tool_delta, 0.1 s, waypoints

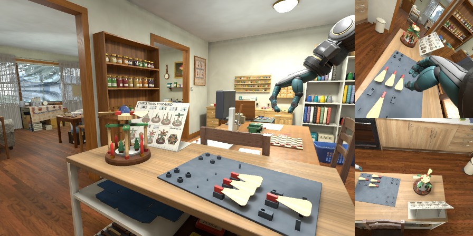R 297 54 502, -17 98 -11, -61 -1 79, 21, tips 12 23 105, 20 56 105, 5 57 106. Base. Camera 1190, 0 16 99, 100 0 0

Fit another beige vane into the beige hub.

R500499500500500501501t500501500i500499500m500500500 B496447573
